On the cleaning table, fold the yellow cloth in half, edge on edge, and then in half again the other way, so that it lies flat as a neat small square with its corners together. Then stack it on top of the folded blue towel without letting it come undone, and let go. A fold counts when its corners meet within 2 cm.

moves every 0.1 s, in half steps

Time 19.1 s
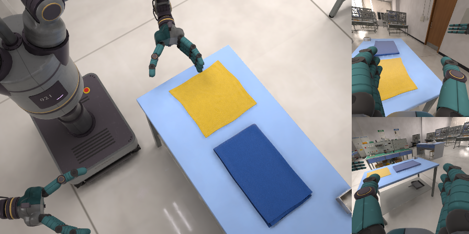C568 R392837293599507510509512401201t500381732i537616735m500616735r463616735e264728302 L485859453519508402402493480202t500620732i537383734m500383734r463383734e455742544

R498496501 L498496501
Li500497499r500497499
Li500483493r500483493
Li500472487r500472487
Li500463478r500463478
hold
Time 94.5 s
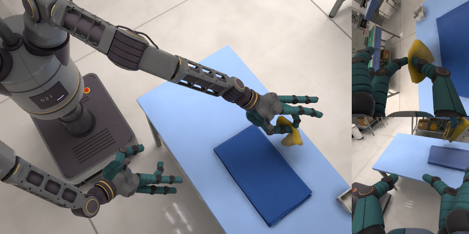C568 R456847339555555563575500434081t500444732i537664706m500553735r463664706e340717323 L608847371577559477437567461004t500517730i537376732m500485734r463359725e450729396

L465514458e452564428
L451520463500500496500e437568418
L452524468t500479490m500536481e444568431
L451536470t500477489m500539478e445568439
L448546470499498498500
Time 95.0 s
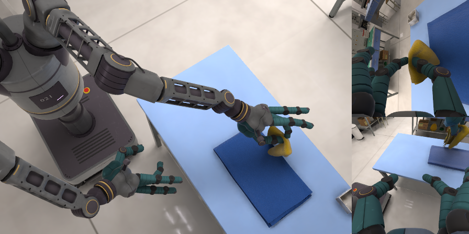C568 R456847339555554563575500434081t500444732i537664706m500553735r463664706e340717323 L599853361578558477438568461004t500517730i537376732m500485734r463359725e437740380

L444552467497498499500e450572453
L444552467498500501500e450574457
L444552467498500501500e450572462
L447548468498498501500e452566468
L445552469498498504500e452566472
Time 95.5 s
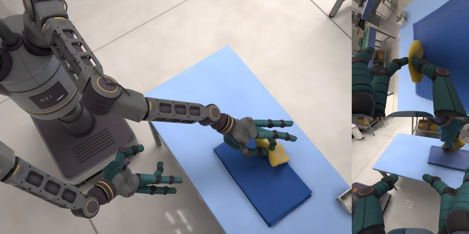C568 R456847339555554563575500434081t500444732i537664706m500553735r463664706e340717323 L585867352577559476437566460004t500517730i537376732m500485734r463359725e423756369

L447550468498500504500t500480491m500536482e460558479
L452540472497500506500t500484493i500503501m500529486r500501501e478528490
L454536476494500510500t500488495m500524489e497502499
L461526481492500514500t500490496i500502501m500521491
L467520482488500516500i500499500r500499499
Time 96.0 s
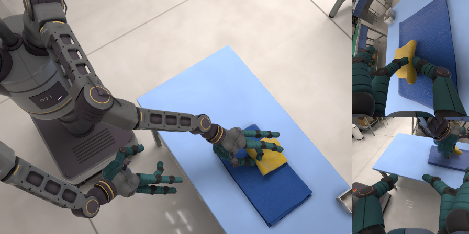C568 R456847339555555563575500434081t500444732i537664706m500553735r463664706e340717323 L571881344573563474432559456005t500518731i537379733m500485735r463360726e417761365

L472514484489500518500t500486494m500525488
L473512485490502519500t500483493i500498500m500529486r500499499
L474510487490502519500t500481492i500499500m500532484r500503501
L472510488489502518500t500478490m500536481r500504502
L475508489489502518500t500476489m500539479r500506503
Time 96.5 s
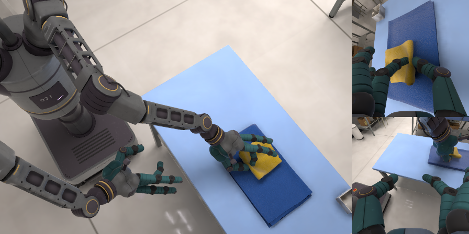C568 R456847339555555563575500434081t500444732i537664706m500553735r463664706e340717323 L565886339563570467425545451004t500518731i537376733m500486734r463362726e425751370

L479506491493500516500r500507503
L488500495r500506503
L493498500499502505500r500506503
Lr500506503
Lr500505502
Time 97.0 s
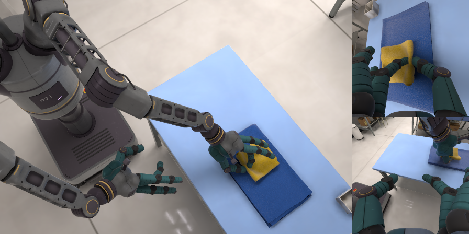C568 R456847339555555563575500434081t500444732i537664706m500553735r463664706e340717323 L562887338558573464422538450004t500518731i537376733m500486734r463371731e430747374

hold
Lr500502501
hold
hold
Lr500501500
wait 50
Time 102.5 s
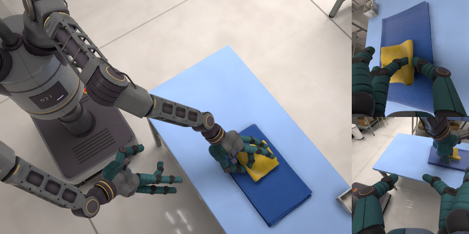C568 R456847339555555563575500434081t500444732i537664706m500553735r463664706e340717323 L562887338558573464422538450004t500518731i537376733m500486734r463376732e431746374

Re489520485
Re469530469
R495498499e461536465
Re461538465
Re462540466
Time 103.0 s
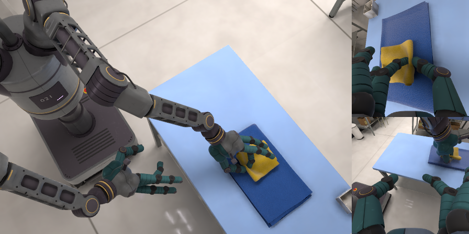C568 R456847339555555563575501434081t500444732i537664706m500553735r463664706e332722316 L562887338558573464422538450004t500518731i537376733m500486734r463376732e431747374

R498494501499500498500e461542467
Re464546470
Re465548471
Re466550473
Re466550476
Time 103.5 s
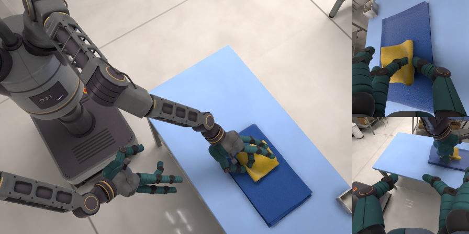C568 R456847340555555563576500435081t500444732i537664706m500553735r463664706e321731309 L562887338558573464422538450004t500518731i537376733m500486734r463376732e431746374

R497496499e469552478
Re473554481
Re471556482
R496496500e469558483
R496496500e473558485
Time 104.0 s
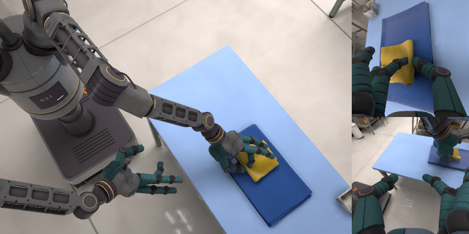C568 R456847339555555563576500434081t500444732i537664706m500553735r463664706e312742304 L562887338558573464422538450004t500518731i537376733m500486734r463376732e431747374

Re477560488
Re478564490
Re476566491
Re480566493 Le506508503
Re482564497
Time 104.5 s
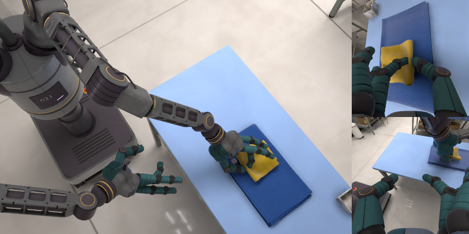C568 R456847339555555563576500434081t500444732i537664706m500553735r463664706e305755301 L562887338558573464422538450004t500518731i537376733m500486734r463376732e431747374

Re483568498
R498496501e487570501
R497500502500500500500e489572504
Re488572507
Re492574509 Lt500479490m500536481
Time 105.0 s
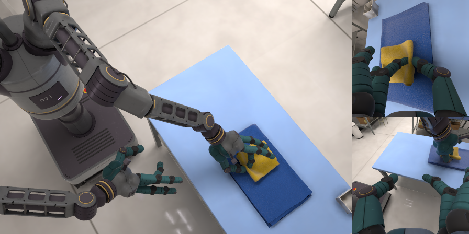C568 R456847339554555563576500435081t500444732i537664706m500553735r463664706e300771301 L562887338558573464422537450004t500518731i537376733m500486734r463376732e431746374

Re495576512 Lt500476489m500539479
R499500503501502497500e494570513
R500506512501508497500e486546508
R501514522501514497500
R503520537501520495500
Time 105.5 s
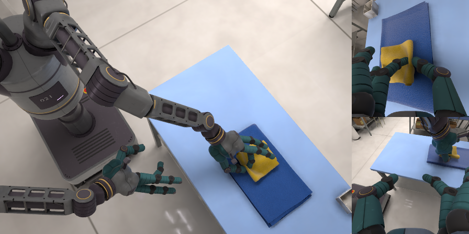C568 R457849341558554560572500431081t500444732i537664706m500553735r463664706e295784302 L562887338558573464422537450004t500518731i537376733m500486734r463376732e431747374

R506528547503526494500
R506538554503530494500
R506540559503532494500
R506536554503530494500e496474493
R505532550501528495500e523448492
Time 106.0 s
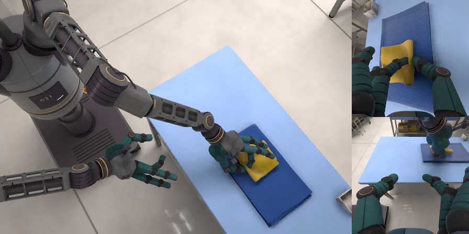C568 R460858353574550546553499415081t500444732i537664706m500553735r463664706e289781301 L562887338558573464422537450004t500518731i537376733m500486734r463376732e431747374

R506528547500522496500
R505516541501514497500 L498494501
R505508529502510499500e603378515 Le504506502
R505508525502510499500e597406525
R506508522500510500500e589432530
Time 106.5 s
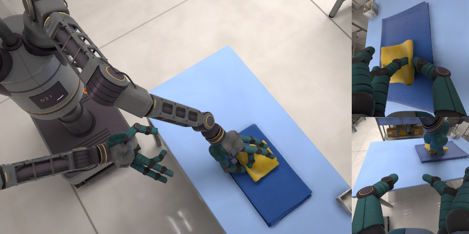C568 R462865362583545532536499407081t500444732i537664706m500553735r463664706e312750303 L562887338558573464422537450004t500518731i537376733m500486734r463376732e431747374

R505508520498510501500e574456529
R514512529500516500500e582472534
R526522545501526497500 L497494499
R537532557500534496500 Lt500481491i500503501m500533483r500503501
R545534559498536497500 L497498502t500480491i500501500m500534482r500502501
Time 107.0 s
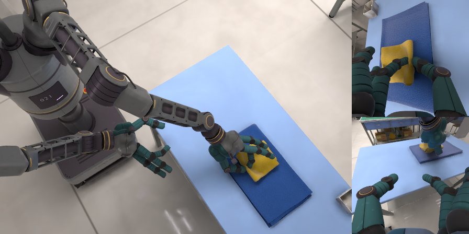C568 R469870371589542516518500402081t500444732i537664706m500553735r463664706e336746313 L562887338558573464422537450004t500518731i537377733m500486734r463377733e431747374

R552532558498538497500 Li500501500
R560526556500538496500 Lt500485494i500501500m500527487r500501501
R565524557499538494500 Lt500489496i500502501m500521491r500502501
R574522557499538494500e603576600 Lt500490497i500500501m500519492r500501500
R581518557499538494500 L497496499t500490496i500498500r500499499
